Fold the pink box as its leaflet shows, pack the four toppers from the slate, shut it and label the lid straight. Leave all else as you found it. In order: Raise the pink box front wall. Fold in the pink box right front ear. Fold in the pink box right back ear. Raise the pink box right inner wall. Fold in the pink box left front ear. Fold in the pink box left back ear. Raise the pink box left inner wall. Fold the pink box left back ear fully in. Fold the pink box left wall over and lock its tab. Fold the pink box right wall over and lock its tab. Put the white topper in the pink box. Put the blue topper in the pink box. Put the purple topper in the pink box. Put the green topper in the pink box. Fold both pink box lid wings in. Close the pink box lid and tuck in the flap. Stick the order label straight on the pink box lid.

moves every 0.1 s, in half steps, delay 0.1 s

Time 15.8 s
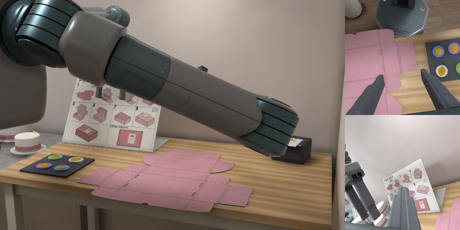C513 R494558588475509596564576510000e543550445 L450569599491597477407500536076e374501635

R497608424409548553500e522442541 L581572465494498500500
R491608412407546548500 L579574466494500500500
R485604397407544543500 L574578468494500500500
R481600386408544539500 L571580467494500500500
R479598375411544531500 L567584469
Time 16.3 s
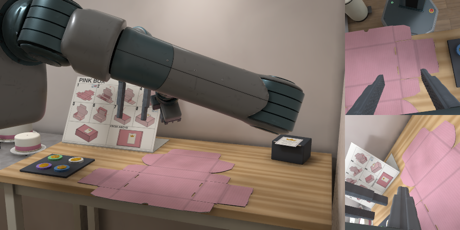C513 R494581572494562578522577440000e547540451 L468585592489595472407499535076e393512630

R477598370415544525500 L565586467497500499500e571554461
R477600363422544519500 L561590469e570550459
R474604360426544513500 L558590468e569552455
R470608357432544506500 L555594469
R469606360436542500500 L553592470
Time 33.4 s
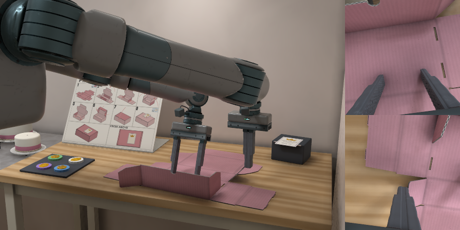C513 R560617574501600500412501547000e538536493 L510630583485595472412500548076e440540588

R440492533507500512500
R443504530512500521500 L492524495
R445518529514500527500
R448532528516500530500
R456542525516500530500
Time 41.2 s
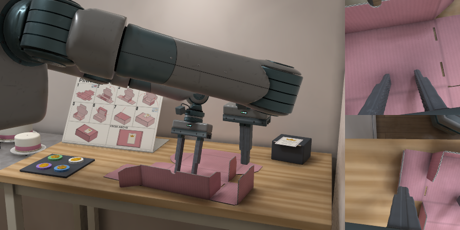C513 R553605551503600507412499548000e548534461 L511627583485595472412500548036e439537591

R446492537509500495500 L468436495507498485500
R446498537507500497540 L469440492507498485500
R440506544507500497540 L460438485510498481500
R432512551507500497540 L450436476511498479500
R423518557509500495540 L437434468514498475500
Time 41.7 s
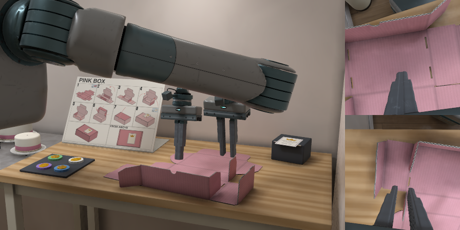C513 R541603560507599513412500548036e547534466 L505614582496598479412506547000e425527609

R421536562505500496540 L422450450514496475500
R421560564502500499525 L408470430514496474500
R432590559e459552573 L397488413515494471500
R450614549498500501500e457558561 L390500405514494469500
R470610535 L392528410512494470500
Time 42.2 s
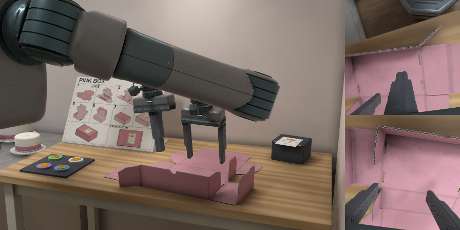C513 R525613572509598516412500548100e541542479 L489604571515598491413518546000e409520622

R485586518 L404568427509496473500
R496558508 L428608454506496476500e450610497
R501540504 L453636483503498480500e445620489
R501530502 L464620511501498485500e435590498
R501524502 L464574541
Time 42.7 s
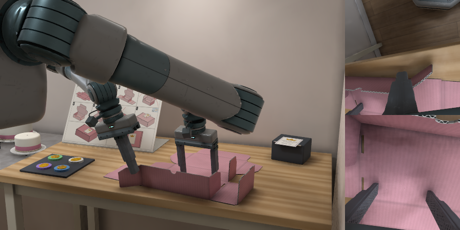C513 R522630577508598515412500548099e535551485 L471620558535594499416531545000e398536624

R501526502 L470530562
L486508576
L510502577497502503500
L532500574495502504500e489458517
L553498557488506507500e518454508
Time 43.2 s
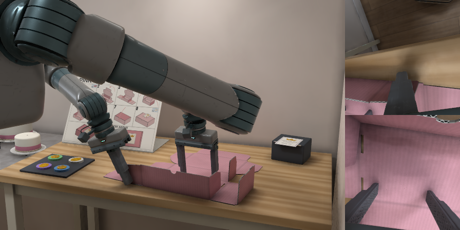C513 R522630577508599515412500548099e535551485 L466629569538593499417534545000e385539627

L566500539481508511500e541450502
L576498514473510514500
L580498491471512515500
L570496470473510514500
L555496458476510511500
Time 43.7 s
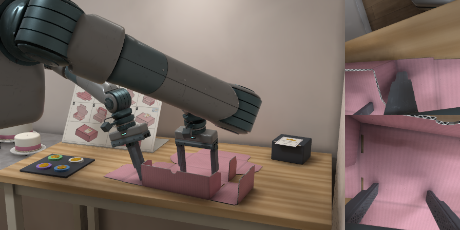C513 R522630577508599515412500548099e535551486 L479630577530594484417534545000e393531627

L534496455484506508500
L519498461
L509500473
L503500484498500501500
hold
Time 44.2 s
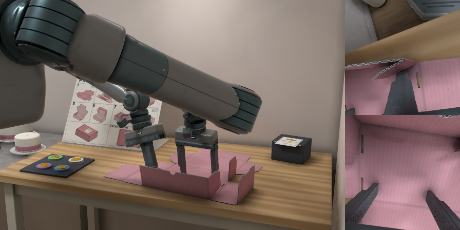C513 R522630577508599515412500548099e535551486 L487629569523593472417534545000e402532623

hold
hold
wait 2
L500502500
L503504501
hold
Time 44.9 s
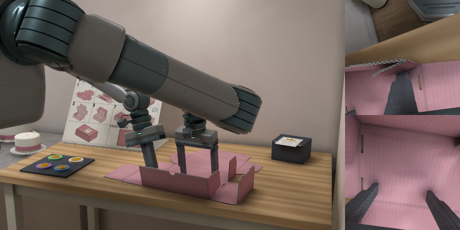C513 R522630577508599515412500548099e535551486 L487629568523593472417534545000e403532623

hold
L500500500
hold
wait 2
L506498511
L512494521e504492500
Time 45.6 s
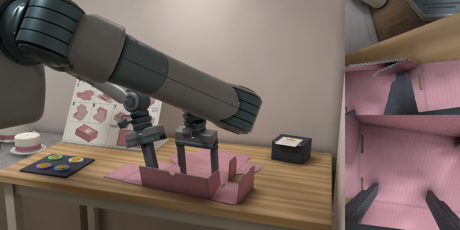C513 R522630577508599515412500548099e535551486 L487630568523593472417534544000e403532623

L515490546e498486505
L513486570
L515482597506500504500
L515480614514498510500
L497478625522498518500
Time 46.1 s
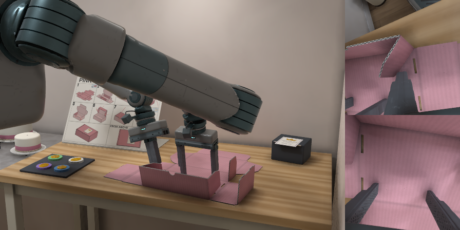C513 R522630577508599515412500548099e535551486 L489627578522593472417533545000e402530624

L473480628527496522500e508452505
L453482631528498524500e499450509
L444486630528498524500e501454508
L445504621525498523500
L450524602522498519500
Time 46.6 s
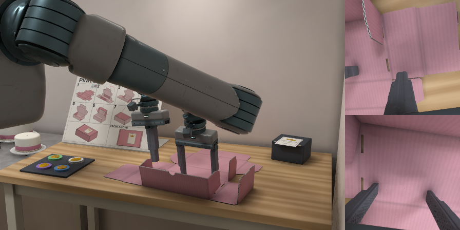C513 R522630577508599515412500548099e535551486 L484623605509599490413513548000e402521626

L469542567516498513500
L486550531
L502542506
L507528497
L512514493
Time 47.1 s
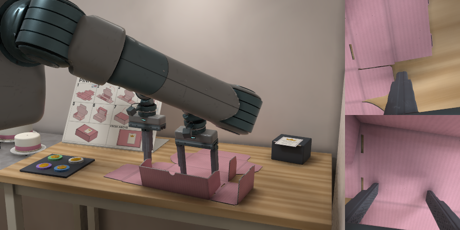C513 R522630577508599515412500548099e535551486 L478631618500600500412500547000e404523625

L516504492
L518504491
hold
L509500495
L507496495
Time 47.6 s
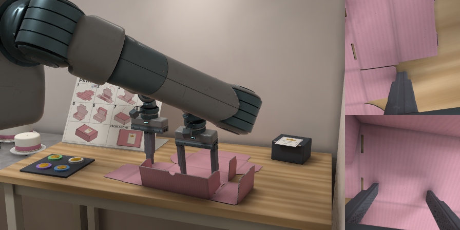C513 R522630577508599515412500548099e535551486 L480632618499600500412499547000e406524623

L507488495
L509478495e504482500
L512468493
L515462490
L521458488
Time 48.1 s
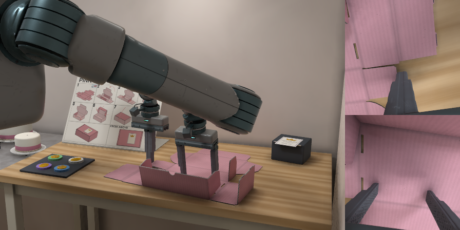C513 R522630577508599515412500548099e535551486 L480629617499600501412499547000e406522623

L528456483
L537456478
L544458475
L553466470
L560474465
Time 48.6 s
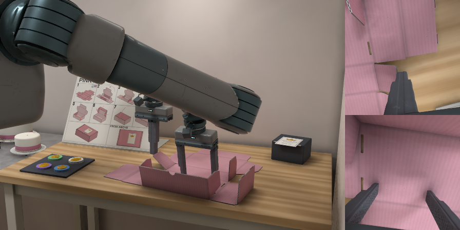C513 R522630577508599515412500548099e535551486 L484620615498600501412498547000e409517623

L563488464495502491500e540502476
L560494467493500488500
L557504470490500478500
R502526499 L555518471486500473500
L550532473484500470500
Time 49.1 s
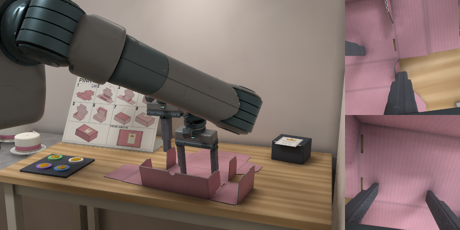C513 R522630577508599515412500548099e535551486 L497617608505600497412505547000e416517619

L543542478484500468500
L530548484484500470500
L518548491486500473500
L507544497489500483500
L504534499494500489500
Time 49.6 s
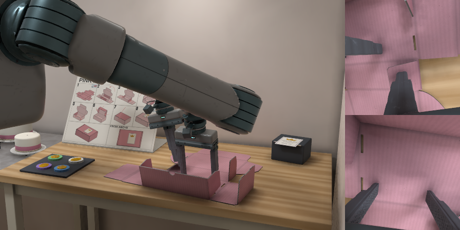C513 R522630577508599515412500548099e535551486 L505625604526596486416529545000e410528620

L500526500
L498520501
Le505504496
hold
hold
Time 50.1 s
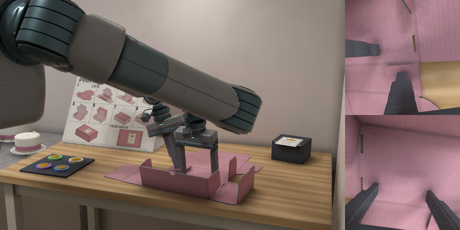C513 R522630577508599515412500548099e535551486 L506629603531594484417535545000e407533620

hold
L489484506503500507500
L479462512507500512500
L460448524511500517500
L442448532513500523500
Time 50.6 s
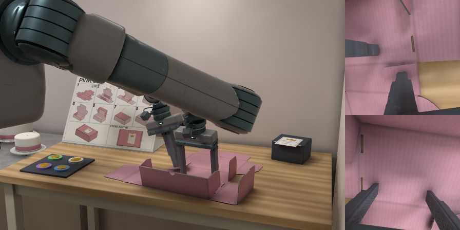C513 R522630577508599515412500548099e535551486 L504627604528595485417532545000e408530621

L425462541514500525500e487446518
L414478543512500526500e481454518
L395492527510500522500e460464525
L380500504508500516500e445468531
L369504487507500512500
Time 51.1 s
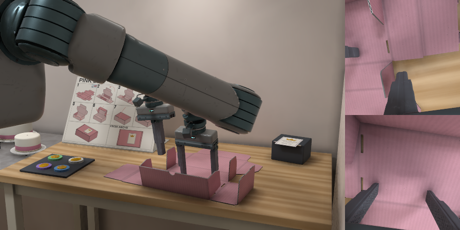C513 R522630577508599515412500548099e535551486 L489620611512599494413514547000e403519625

L367506481504500511500
L366506479504500511500
L368510479504500511500
L378526482504500511500e434500518
L396542485503500509500e453510511
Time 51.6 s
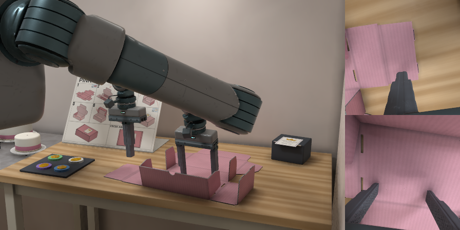C513 R522630577508599515412500548099e535551486 L461621608504600499412504547000e386514632

L433556491
L470558494
L497544497
L509526495
L514512493
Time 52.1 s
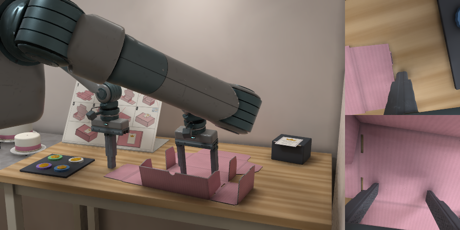C513 R522630577508599515412500548099e535551486 L447631606500600500412500547000e380518633

L516504492
L516504492
L514504493
L511500496
L509496497
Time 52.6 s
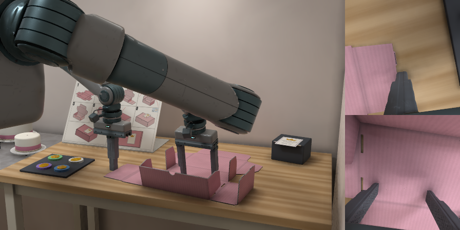C513 R522630577508599515412500548099e535551486 L449632605500600500412499548000e383519633

L509488497
L511478496
L514468493
L518460491
L525456486
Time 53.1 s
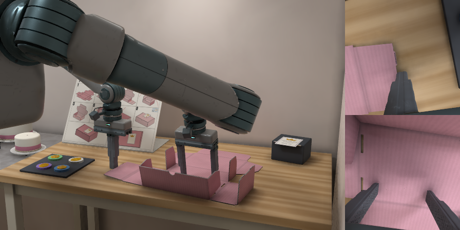C513 R522630577508599515412500548099e535551486 L449629604499600501412499547000e383518633

L530454484e518470497
L539454479
L548456474
L557462470
L564472465
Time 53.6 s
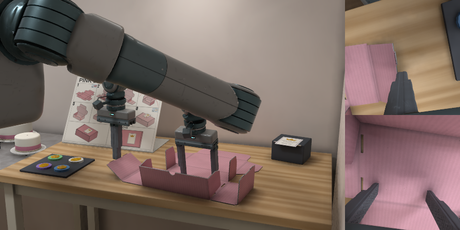C513 R522630577508599515412500548099e535551486 L453620602498600501412498547000e386512632

L568486464495500491500
L564494465493500488500
L560502467491500482500
L556514468490500480500e509528495
L552528472488500479500e501532497
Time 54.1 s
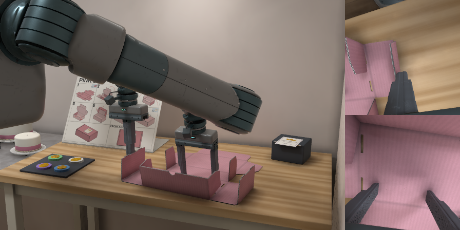C513 R522630577508599515412500548099e535551486 L466616595504600498412505547000e394512630

L546536474488500479500
L539540479489502483500
L530542484493500486500
L526544488497500493500
L522542490499500498500
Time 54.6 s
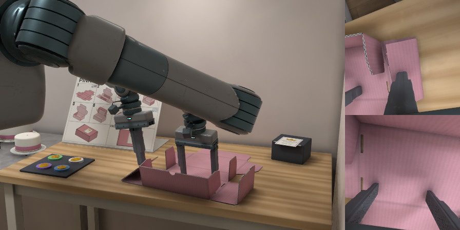C513 R522630577508599515412500548099e535551486 L475623590518598490414520547000e394520629

L516538492502500506500
L514532493505500507500
L509520495505500507500
hold
L504506499
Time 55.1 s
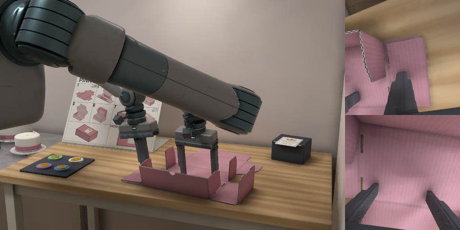C513 R522630577508599515412500548099e535551486 L478630588516598492413518547000e400525626

hold
hold
L493478505496500495500
L481452511495500493500e459470522
L461430521500500500500e456450525
L443424530506500511500e467436521
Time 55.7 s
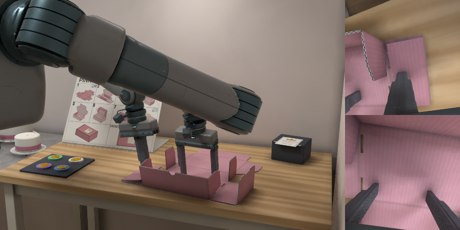C513 R522630577508599515412500548099e535551486 L478627589517598491414519547000e398523627

L432428536510500520500e478434515
L437434543511500524500e485434512
Re496512500 L477436553502500527500e515446499
L529440562492500529526
L582450559484500525500
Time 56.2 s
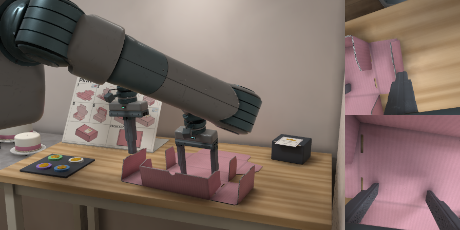C513 R522630577508598515412500548099e535551486 L466612597505600496412506548000e392510631

L610474549482500520500
L619490539481500513500
L617498533483500511500
L602514528486500507500
L586536524489500506500
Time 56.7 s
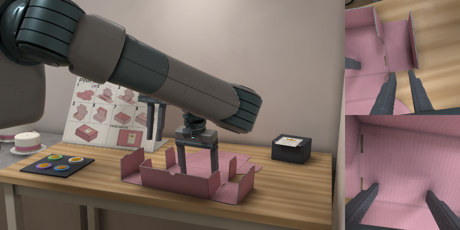C513 R522630577508599515412500548099e535551486 L487606608490598483412500547026e412513621

L566556518493500503500
L541560512
L517558506500500500500
L503554503
L499548503502500499497e515528477
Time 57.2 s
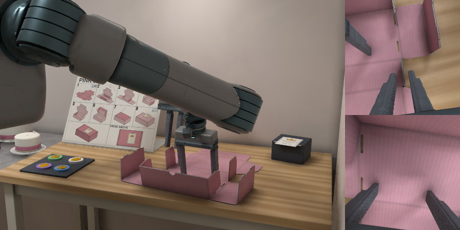C513 R522630577508599515412500548099e535551486 L500615611487596476412500547026e429525606

L499532503
L499516503502500499497
hold
L500502500500500500497
hold
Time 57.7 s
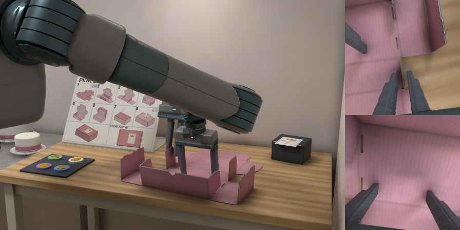C513 R522630577508599515412500548099e535551486 L500621611488597477412500547020e431528604

L500500500500500500497
hold
L498500501500500500497
L498500501
L498500501500500500497
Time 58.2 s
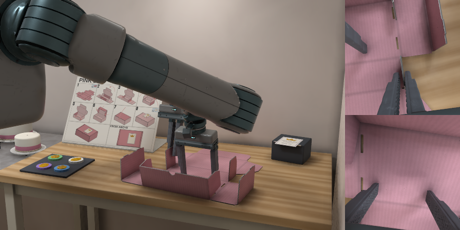C513 R522630578508599515412500548099e535551486 L500621611488597477412500547011e431529604

hold
L500500500500500500497
hold
L498500501502500499500
L497496497507500497500
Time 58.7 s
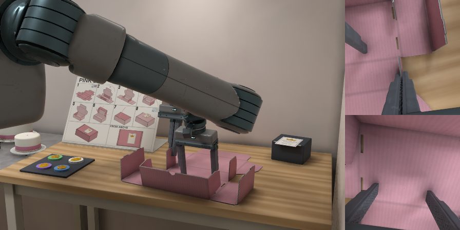C513 R522630578508599515412500548099e535551486 L500621611488597477412500547002e431529604

L493490492514500493500
L488484485523500487507
L485482478528500483500
L480480469534500481500e459434545
L477482462538500482500e473430529
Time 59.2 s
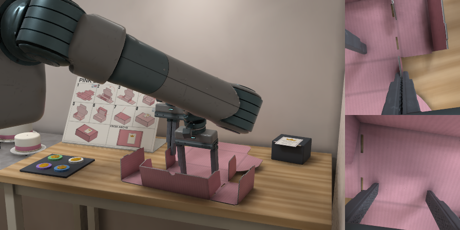C513 R522630578508599515412500548099e535551486 L499620609495599491412500547002e423522613

L472486453542500480500e487430516
R502526499502500499500 L470492447539500479500e500446504
Re493514498 L468500444529500485500e509466495
L471510445516500492500
L472518447
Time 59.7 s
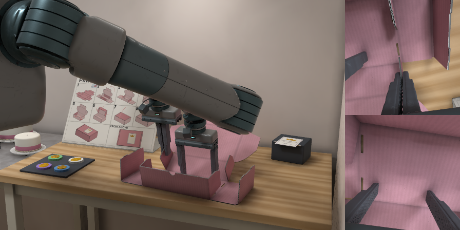C513 R522630578508599515412500547099e536551486 L494617601512597521412500547003e419508617

L472528448
L474536454
L476540460
L482542468
L486544475e506526493
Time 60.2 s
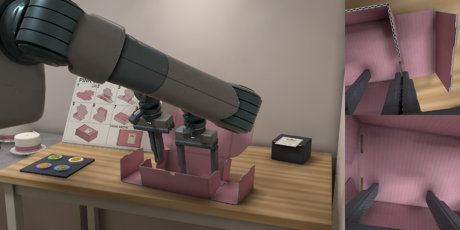C513 R522630578508599515412500547099e535551486 L489621592513596524412500547003e421510615

L493544488
R501518497 L499546498
R499492496 L503548507
R500460487498500501497 L505544513
R508420471493500503500 L504532511
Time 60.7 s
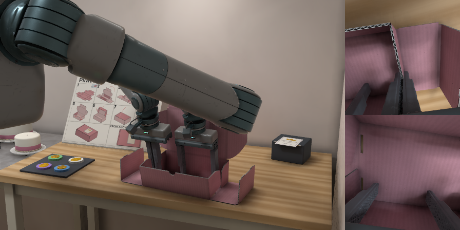C513 R522630577508598515412500547100e535551486 L488628588512596523412500547003e423515614

R520388456486500507497
R534390436479500512500 L498514505
R549410424474500516497e531436480
R567442411470500518500
R570470414470500518497
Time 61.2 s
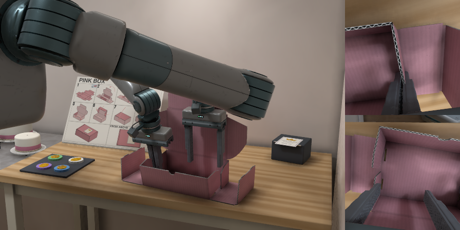C513 R527612568503600505412500547090e541540481 L488630589512597522412500547003e423516614

R550492439479500512500
R523498470489500504497
hold
R499498498497500499497
hold
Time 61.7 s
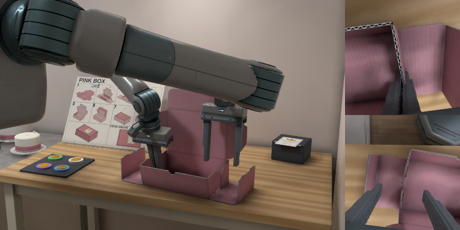C513 R537609556495600492412500547084e544536477 L488630589512597523412500547003e423516614

R498500501500500500497
R498500501
R498500501500500500497
hold
R498498501500500500497
